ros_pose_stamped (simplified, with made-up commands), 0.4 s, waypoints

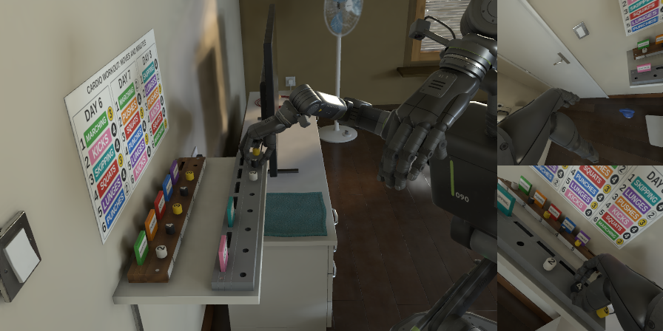R 412 -511 905, 24 -11 -96, 87 -41 27, 24, tips 15 27 124, 24 65 126, 6 66 125, -10 40 66, -22 39 59. L 509 112 1179, 0 0 -100, -100 0 0, 96, tips 15 12 123, 21 -106 124, 4 -106 125, -13 -107 122, -28 -104 102. Base. Camera 1011 503 1501, -44 -77 -46, -85 52 -7
right_pose: {position: {x: 0.4116, y: -0.5113, z: 0.9054}, orientation: {x: 0.836, y: 0.532, z: 0.073, w: 0.113}}
right_gripper: {position: 0.0236}
right_thumb: {thumb_x: 0.0148, thumb_y: 0.0272, thumb_z: 0.1243}
right_index: {index_x: 0.0237, index_y: 0.0652, index_z: 0.1256}
right_middle: {middle_x: 0.0060, middle_y: 0.0663, middle_z: 0.1253}
right_ring: {ring_x: -0.0101, ring_y: 0.0402, ring_z: 0.0660}
right_little: {little_x: -0.0218, little_y: 0.0389, little_z: 0.0594}
left_pose: {position: {x: 0.5085, y: 0.1121, z: 1.1789}, orientation: {x: 0.707, y: -0.707, z: -0.001, w: 0.000}}
left_gripper: {position: 0.0960}
left_thumb: {thumb_x: 0.0150, thumb_y: 0.0120, thumb_z: 0.1231}
left_index: {index_x: 0.0211, index_y: -0.1056, index_z: 0.1242}
left_middle: {middle_x: 0.0040, middle_y: -0.1062, middle_z: 0.1253}
left_ring: {ring_x: -0.0125, ring_y: -0.1069, ring_z: 0.1215}
left_little: {little_x: -0.0281, little_y: -0.1044, little_z: 0.1022}
base: {forward: 0.0000, left: 0.0000, turn_left: 0.000}

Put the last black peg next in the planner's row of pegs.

right_pose: {position: {x: 0.4118, y: -0.5115, z: 0.9032}, orientation: {x: 0.836, y: 0.532, z: 0.073, w: 0.113}}
right_gripper: {position: 0.0017}
right_thumb: {thumb_x: 0.0149, thumb_y: 0.0329, thumb_z: 0.1243}
right_index: {index_x: 0.0237, index_y: 0.0561, index_z: 0.1258}
right_middle: {middle_x: 0.0060, middle_y: 0.0588, middle_z: 0.1254}
right_ring: {ring_x: -0.0102, ring_y: 0.0405, ring_z: 0.0652}
right_little: {little_x: -0.0215, little_y: 0.0389, little_z: 0.0594}
left_pose: {position: {x: 0.5088, y: 0.1121, z: 1.1787}, orientation: {x: 0.707, y: -0.707, z: -0.001, w: 0.000}}
base: {forward: -0.0002, left: -0.0002, turn_left: 0.000}
